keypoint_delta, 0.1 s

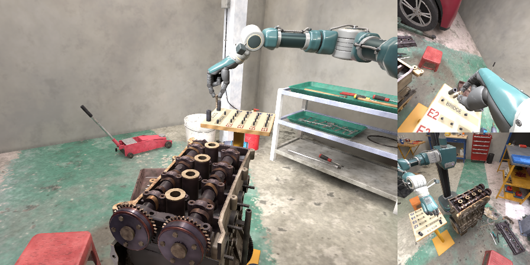R 68 242 976, -2 100 2, -95 -2 30, 0, tips 16 37 124, 16 58 125, 6 45 62, -10 43 56, -22 42 51. Base. Camera 1102, 0 37 93, 100 -1 0

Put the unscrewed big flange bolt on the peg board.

R501500500492500501501500499t501513495i502485494m500499501r500499500l500500500 B500500500
